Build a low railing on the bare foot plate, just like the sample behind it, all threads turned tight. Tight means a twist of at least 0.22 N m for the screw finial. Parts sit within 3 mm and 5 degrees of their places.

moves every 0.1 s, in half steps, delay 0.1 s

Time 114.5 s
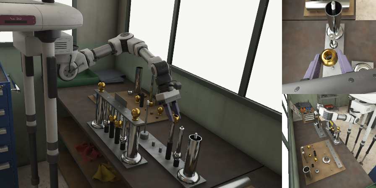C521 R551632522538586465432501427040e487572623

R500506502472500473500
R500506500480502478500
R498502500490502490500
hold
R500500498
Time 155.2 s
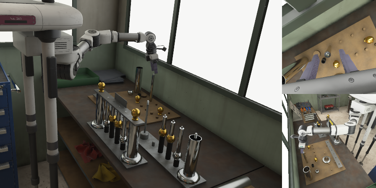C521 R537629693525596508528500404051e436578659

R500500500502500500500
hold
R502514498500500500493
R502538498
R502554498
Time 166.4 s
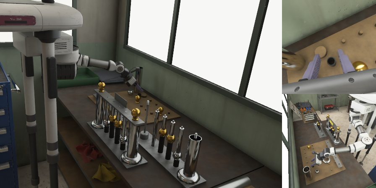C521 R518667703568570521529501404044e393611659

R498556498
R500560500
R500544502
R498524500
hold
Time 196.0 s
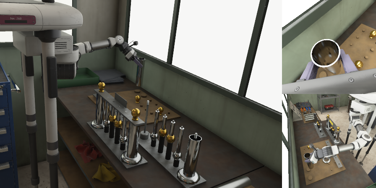C521 R516626710576565493490501400050e398602661

R507462394500518498500
R508460392498516498500e479476494
R506460391498516500500
R505460393500516500500
R507460394500516498500
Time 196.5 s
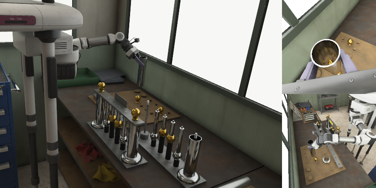C521 R518616682574565482475501403050e391596659

R507460394500516500500
R507460394500518500500
R505460393500518500500
R505460393498516498500
R505460395498516498500
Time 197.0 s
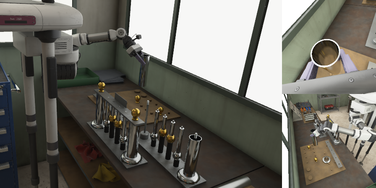C521 R520606653570565471461501408050e391590659

R507460396500516500500
R507460394500516500500
R505460393500516500500
R505462395500516500500
R505462395500516500500
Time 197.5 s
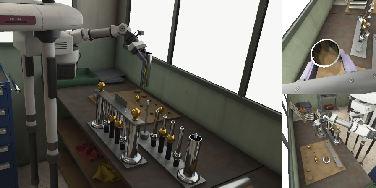C521 R522596625565565461448501414050e396583659

R505460395498516498500
R505460395498516498500e542460495
R505462395500516500500
R505460393500516500500
R505462393500516500500
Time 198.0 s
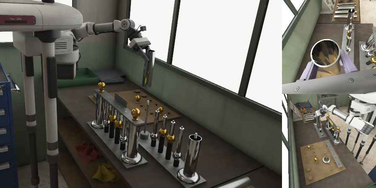C521 R523586596559565452436500423050e407572658

R505476395500516498500
R505500397500516498500
R501534415498516500500e562516503
R500570443498514500500e550544513
R501596472500510500500e530548516
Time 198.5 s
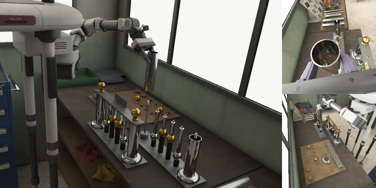C521 R524584569551564443426501433050e423566656

R500606490e510536512
R498608500e500532510
R497610504e499528508
R497608504e501526508
R497604504e507524505
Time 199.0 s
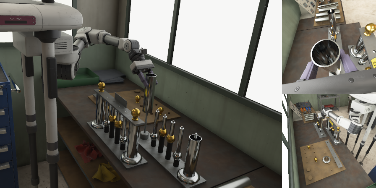C521 R525612565549564441423501437050e427576659

R498590502e509520504
R498572502e510516502
R498546502e506508501
R498518502e502504500
Re500502500
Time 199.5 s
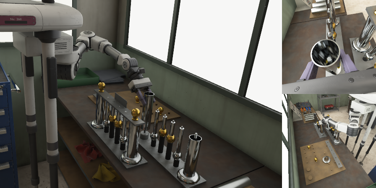C521 R525634565549565441423501437050e429581660

hold
hold
R500516500
R500534500
R500536500498500500500
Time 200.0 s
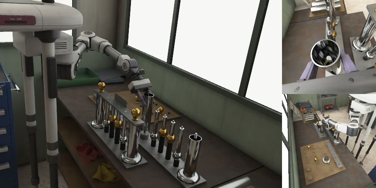C521 R525636565549565442423501437050e430581660

R500530502
R500528502
R498528500
R498526500
R498522500e506502499
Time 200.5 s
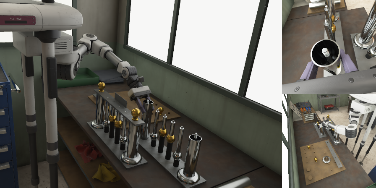C521 R525645566549564441423501437050e432585661

R500512502
hold
hold
hold
R500504500502500500540
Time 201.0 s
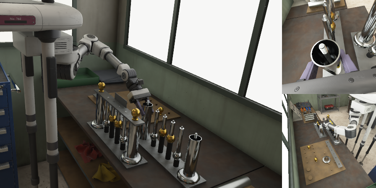C521 R525648566549564441423501437050e432586661

R500504500502500502540
R500504500502500502540
R502502500500500500540
R500500500500500500539
hold
